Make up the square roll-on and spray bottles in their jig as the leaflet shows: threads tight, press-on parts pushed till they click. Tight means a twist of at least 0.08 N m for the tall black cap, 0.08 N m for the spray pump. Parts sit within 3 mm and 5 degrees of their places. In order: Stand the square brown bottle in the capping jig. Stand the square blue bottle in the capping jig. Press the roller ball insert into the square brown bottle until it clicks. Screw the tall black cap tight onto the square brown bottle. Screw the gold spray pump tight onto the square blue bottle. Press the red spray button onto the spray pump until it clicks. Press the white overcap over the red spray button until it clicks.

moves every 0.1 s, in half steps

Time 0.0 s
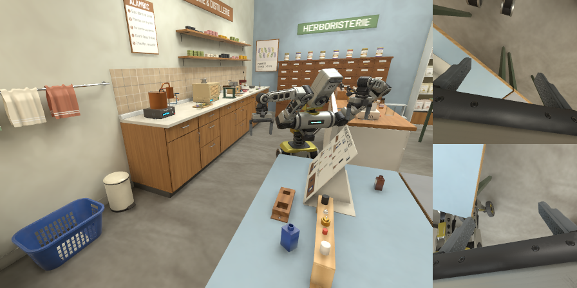C520 R564596549500600500400500492110e633539570 L713578559500600500600500508110e771539599

hold
R500494500 L500494500
R500482500e500482500 L500482500e500482500
R500464500e500464500 L500466500e500464500
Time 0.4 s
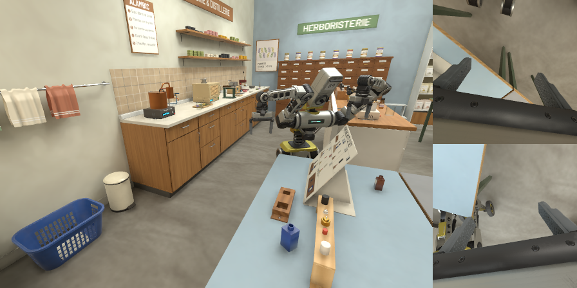C520 R564593549500600500400500492110e633537570 L713575559500600500600500508110e771538599

R500452500e500456500 L500452500e500456500
R500450500e499456502 L500450500e497456501
R500454500e499458502 L500454500e497458501
R500460500e500460500 L500460500e500460500
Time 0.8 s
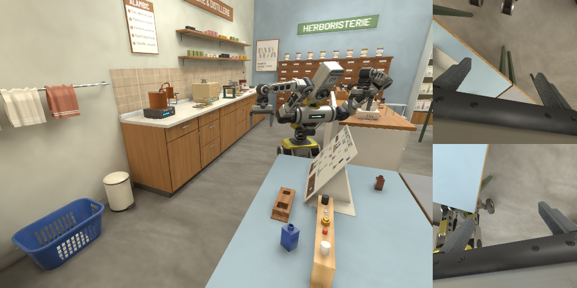C520 R564584549500600500400500492110e633528570 L713566559500600500600500508110e771528600

R500466500e501462498 L500466500e503462499
R500478500e500466496 L500478500e505466499
hold
hold
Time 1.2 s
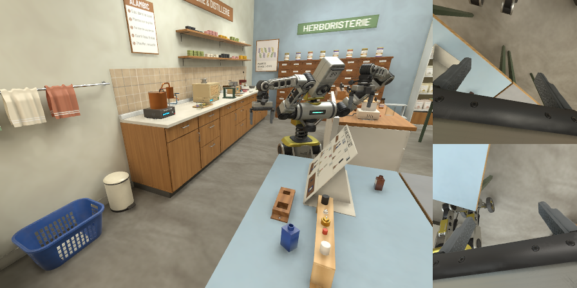C520 R564579549500600500400500492110e633521570 L713561559500600500600500508110e771521599

R500500500
hold
hold
B500500498
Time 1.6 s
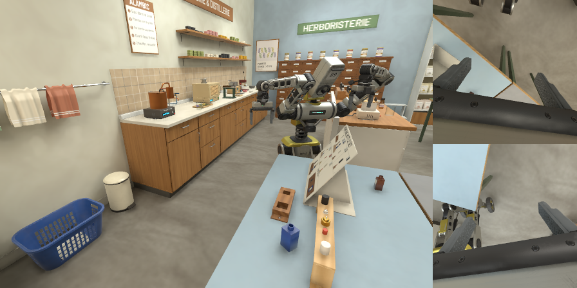C520 R564579549500600500400500492110e633521570 L713561559500600500600500508110e771522599

B500500491
B500500481
B500500469
R497500501 B500500458
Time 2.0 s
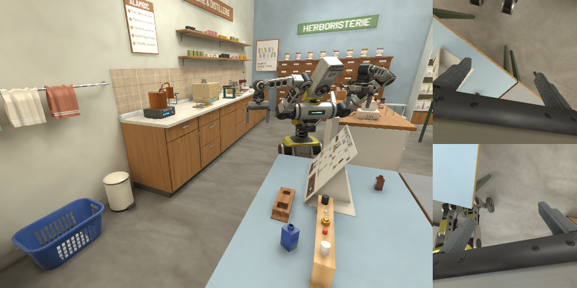C520 R559579557500600500400500499110e630521572 L708561556500600500600500501110e769521594

L498498499 B500500448
R499500502 B500500440
B500500433
R499500502 B500500428
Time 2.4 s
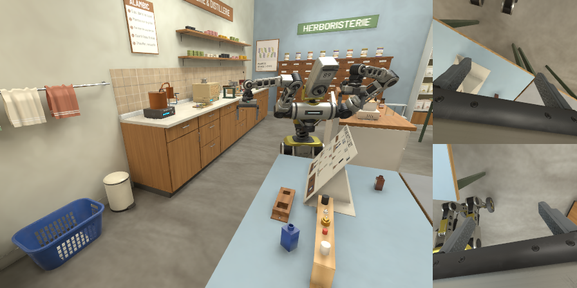C520 R546579580500600500402500518110e619521581 L692561551500600500598500482110e760521577

R499500502 B500500424
B500500423
L499500502 B500500423
B500500425
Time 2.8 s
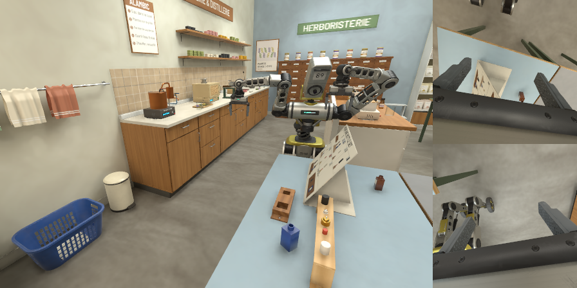C520 R537579611500600500409500540110e608521595 L672561549500600500591500460110e745521559

B500500429
B500500435
B500500442
B500500450
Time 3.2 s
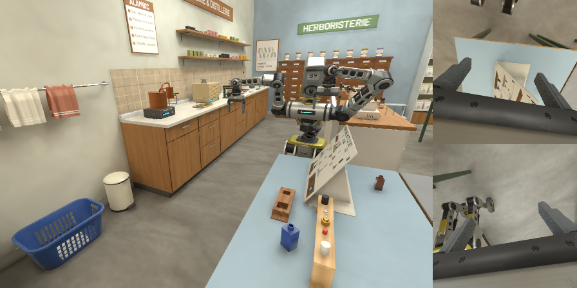C520 R535579638500600500418500557110e602521608 L656561551500600500582500443110e728521546

R501500498 L501500498 B500500460
B500500471
B500500483
R499500497 L503500499 B500500493
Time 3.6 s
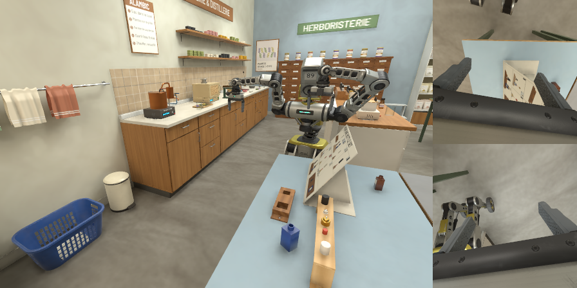C520 R535579648500600500423500563110e600521615 L650561552500600500577500437110e719521541

hold
hold
hold
hold
L509490477500504500497
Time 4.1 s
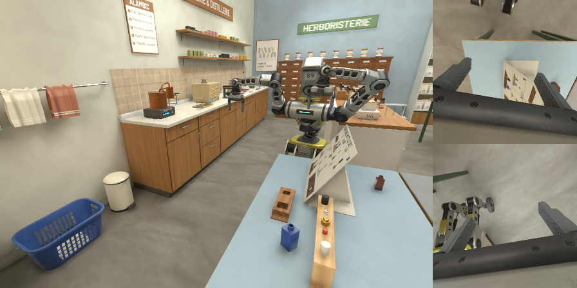C520 R535579648500600500423500563110e600521615 L650561552500600500577500437110e720521541

L521482450500510500493
L533490422500512500500
L539502404500512500496e532534475
L543510395500514500500e532536478
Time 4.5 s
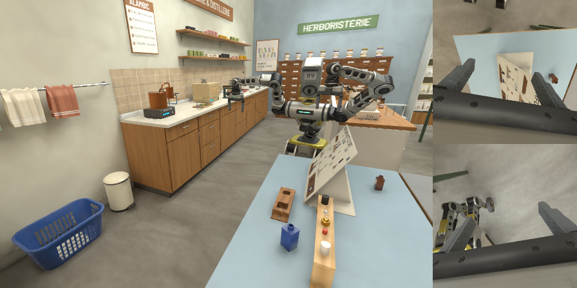C520 R535579648500600500423500563110e600521615 L656559537500600500572501431099e725527536

L545512394498514499496e528538477
L545514394498514499500e521536480
L544512393498514499495e516532482
L544514393498514499500e509526485
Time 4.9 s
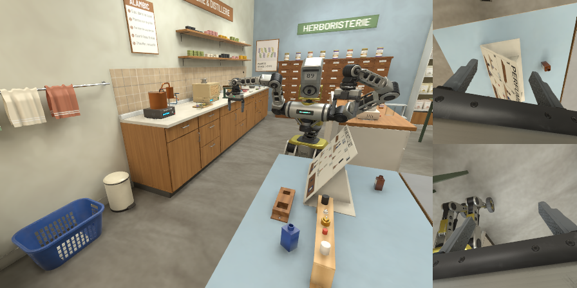C520 R535579648500600500423500563110e600522615 L666562513500600500564500423090e730535532

L544516393498514499496e504522486
L543520395500514500500e498522485
L542526397498514499495e493522484
L541538398498516499500e489522484
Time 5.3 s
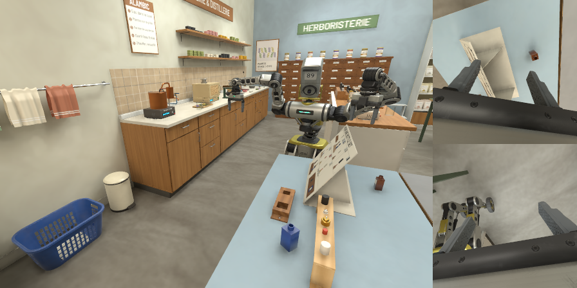C520 R535579648500600500423500563110e600521615 L675566491500600501556501417081e729540528

L539546402497516501495e487524483
L536560410497518501500e488528481
L534572417498518499494e488530481
L527584428498518499500e490534482
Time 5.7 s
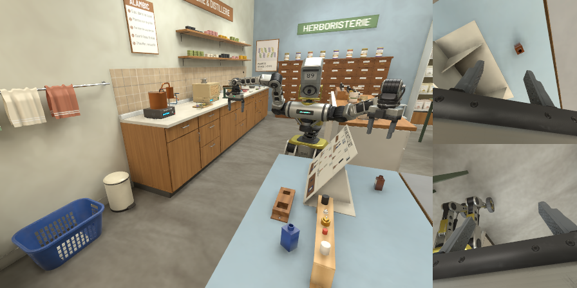C520 R535579648500600500423500563110e600521615 L682577473500600501546501411070e726546524

L523594439497518501495e495540481
L518604455497518501500e505544484
L513606468497516501497e508540486
L507598481500514500500
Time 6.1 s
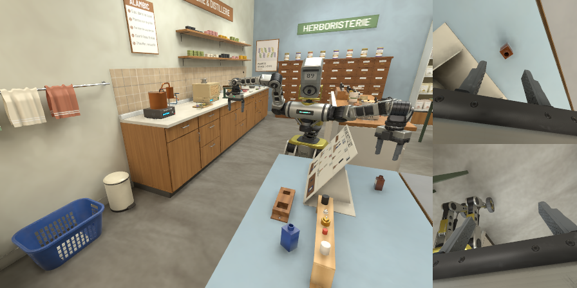C520 R535579648500600500423500563110e600522615 L687598461500600500533500406062e726555521

L502582489500510500500
L500556496497506501500
L500532500
L499514502
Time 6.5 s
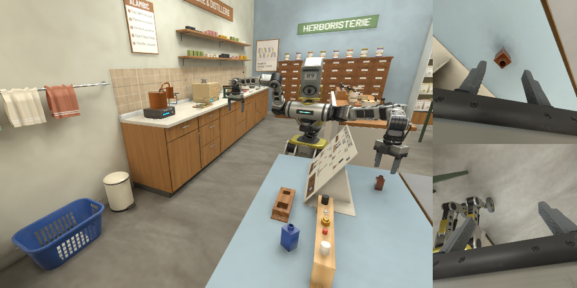C520 R535579648500600500423500563110e600521615 L688614459500600500527500404062e728560520

hold
hold
hold
L499506502500530500495
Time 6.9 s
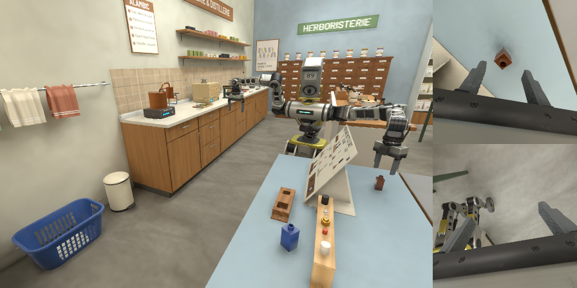C520 R535579648500600500423500563110e600521615 L688615459500600499527499404062e728560520

L496516502500562500489
L496522502501578498500e498506499
L499524502501578498500e498506499
L497530501500556500500e501510498
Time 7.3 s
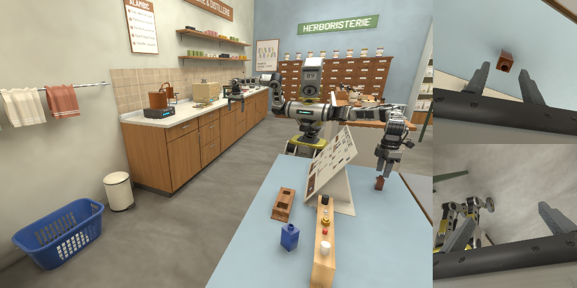C520 R535579648500600500423500563110e600522615 L687620460500600500470500405051e728562519

L500540500500528500500e503512499
L500544500500510500500
L500538500
L500522500
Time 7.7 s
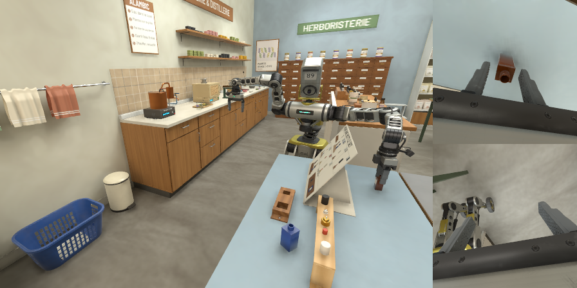C520 R535579648500600500423500563110e600521615 L687628460500600500463500407051e728565519

hold
L500500500
L500500500500500500469
hold
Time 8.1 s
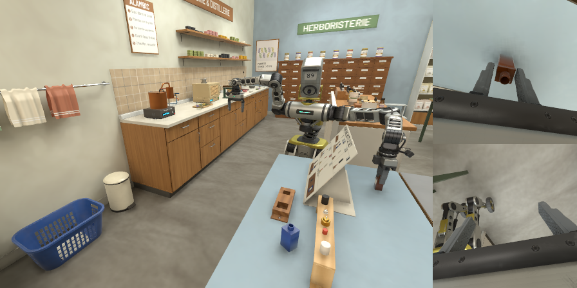C520 R535579648500600500423500563110e600521615 L687628460500600500463500407037e728565519

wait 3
L500500500500500500491
hold
hold
L500472500500504500500
L500442500500508500500
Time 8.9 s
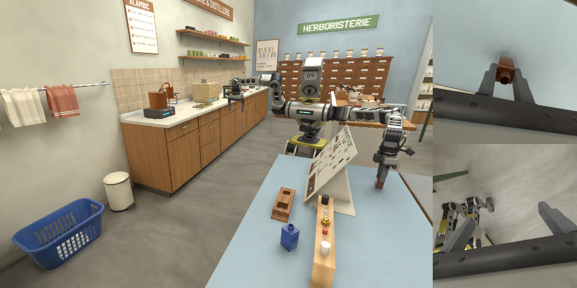C520 R535579648500600500423500563110e600521615 L687624460500600500461500408027e728565519

L500414504500514500500
L498400508500520500500
L497392512500522500500e495458509
L497392517500522500500e494456510
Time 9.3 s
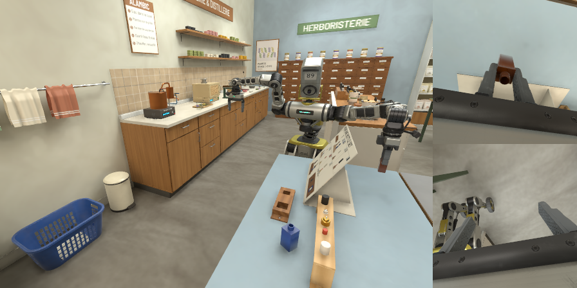C520 R535579648500600500423500563110e600521615 L687602462500600500448500415027e728558520

L495394523500524500500e494460510
L496396530500524500500e495462511
L494400541501524498500e498462515
L489404549501526498500e500464516
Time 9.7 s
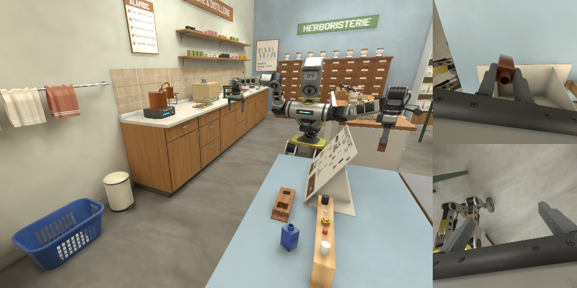C520 R535579648500600500423500563110e600521615 L686580469500600500433500426027e728549523

L487412560500526500500e506466518
L488420570502526501500e512470519
L486430581502526501500e518466525
L484440588500524500500e522458532
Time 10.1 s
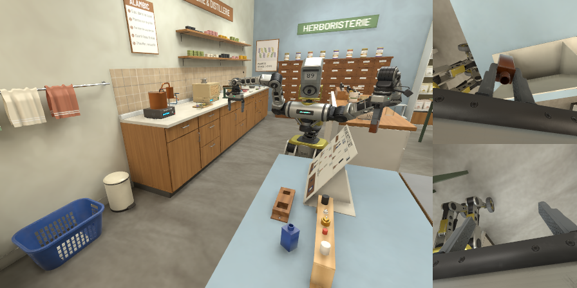C520 R535579648500600500423500563110e600522615 L683565483500600499421499439027e730542528

L481454596501522498500e525460536
L481466601503522499500e525468532
L479478604502522501500e526480527
L480490607502522501500e523490521
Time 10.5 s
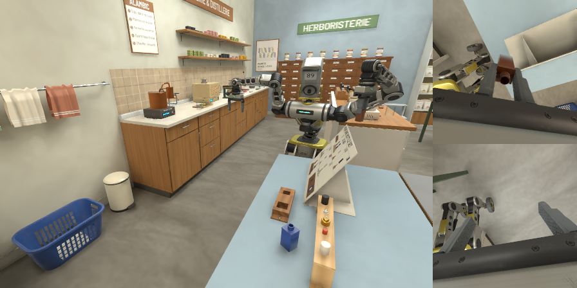C520 R535579648500600500423500563110e600521615 L679556508500600499411500455027e736535535

L480504607502526501500e519498514
L479518604502528501500e518502509
L482542595503530499500e518510501
L483566581503530499500e516518496
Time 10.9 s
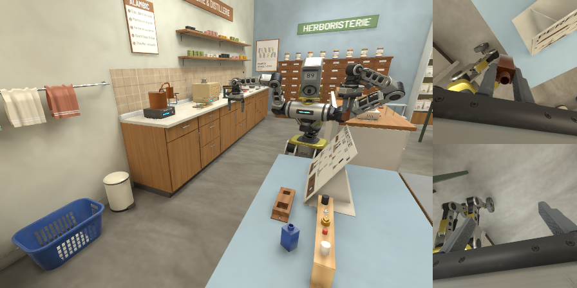C520 R535579648500600500423500563110e600521615 L675562529501600499403500475027e741535537

L488586558502528501500e518530490
L492594537502526501500e517536484
L495582520503520502500e511532486
L498558508502512501500
